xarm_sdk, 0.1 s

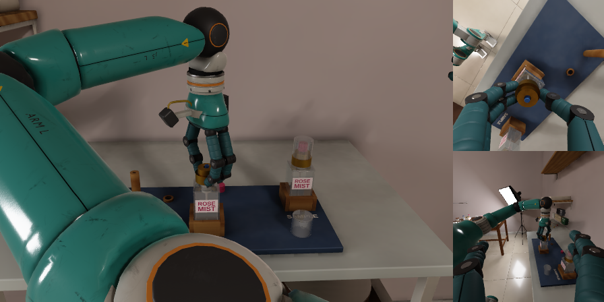R 456 -84 322, -14 99 -7, 99 14 2, 126, tips 0 -75 146, 12 74 147, -12 74 147. L 508 304 128, 0 0 -100, 71 71 0, 30, tips 0 24 145, 12 -23 146, -12 -23 146. Base. Camera -45 196 430, 90 12 -42, 14 -99 2
right.set_servo_cartesian([455.7, -84.0, 321.9, 161.7, -85.8, 116.5])
right.set_gripper_position(850)
right.move_thumb(0.0, -74.9, 145.6)
right.move_index(11.5, 73.6, 146.7)
right.move_middle(-11.5, 73.6, 146.7)
left.set_servo_cartesian([508.0, 304.2, 128.0, -179.8, -0.1, 135.0])
left.set_gripper_position(203)
left.move_thumb(0.0, 24.0, 144.7)
left.move_index(11.5, -23.5, 145.9)
left.move_middle(-11.5, -22.9, 146.1)
base.move(0.0, 0.0, 0.0)

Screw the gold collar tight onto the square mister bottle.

right.set_servo_cartesian([456.1, -84.0, 321.8, 162.0, -85.9, 116.2])
left.set_servo_cartesian([508.6, 302.9, 126.6, -179.8, -0.1, 113.1])
left.set_gripper_position(102)
left.move_thumb(0.0, 7.7, 139.1)
left.move_index(11.5, -10.6, 142.1)
left.move_middle(-11.5, -10.2, 142.3)
base.move(0.1, 0.1, 0.0)
